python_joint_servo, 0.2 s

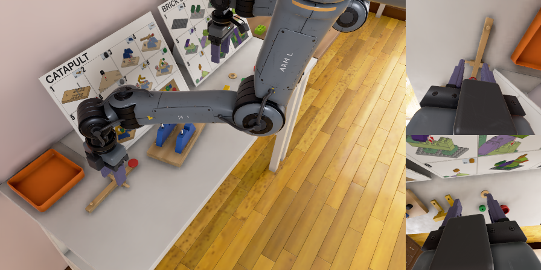R joints -5 1 -7 95 1 -90 6, 400 -203 108, 0 0 -100, 0 -100 0, 60. L joints 4 -3 17 80 31 -82 41, 413 367 63, 0 -1 -100, 100 -3 0, 40. Torso joints 563. Base. Camera -43 705 782, 33 -59 -73, -87 -50 1
right.servo_j([-0.087, 0.012, -0.122, 1.665, 0.010, -1.576, 0.113])
right.gripper.move(0.060)
left.servo_j([0.074, -0.057, 0.301, 1.389, 0.532, -1.429, 0.717])
left.gripper.move(0.040)
torso.move(0.563)
base.move(0.000, 0.000, 0.000)

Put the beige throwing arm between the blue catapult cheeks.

right.servo_j([-0.088, 0.012, -0.121, 1.665, 0.010, -1.576, 0.112])
left.servo_j([0.137, -0.037, 0.373, 1.295, 0.479, -1.387, 0.688])
